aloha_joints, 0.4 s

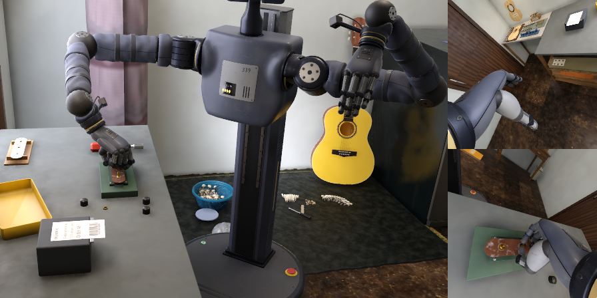R joints 96 56 -112 98 128 -59 -75, 470 -205 38, 0 0 -100, -20 98 0, 2, tips 17 34 106, 18 57 108, 7 45 62, -10 42 56, -22 41 51. L joints 25 92 23 118 97 -99 29, 374 410 346, 0 0 -100, -100 0 0, 96, tips 15 12 123, 21 -106 124, 4 -106 125, -13 -107 122, -28 -104 102. Torso joints 589. Camera 1607 669 740, -83 -39 -40, -45 89 6
[0.434, 1.597, 0.410, 2.055, 1.687, -1.733, 0.502, 1.00, 0.015, 0.012, 0.123, 0.021, -0.106, 0.124, 0.004, -0.106, 0.125, -0.013, -0.107, 0.122, -0.028, -0.104, 0.102, 1.677, 0.973, -1.947, 1.718, 2.239, -1.024, -1.318, 0.02, 0.017, 0.034, 0.106, 0.018, 0.057, 0.108, 0.007, 0.045, 0.062, -0.010, 0.042, 0.056, -0.022, 0.041, 0.051, 0.589]

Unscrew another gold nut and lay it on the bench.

[0.434, 1.604, 0.410, 2.053, 1.693, -1.730, 0.502, 1.00, 0.015, 0.012, 0.123, 0.021, -0.106, 0.124, 0.004, -0.106, 0.125, -0.013, -0.107, 0.122, -0.028, -0.104, 0.102, 1.631, 0.713, -1.899, 1.470, 2.248, -1.548, -2.022, 0.00, 0.019, 0.040, 0.103, 0.019, 0.052, 0.105, 0.007, 0.045, 0.063, -0.011, 0.042, 0.056, -0.021, 0.040, 0.051, 0.588]
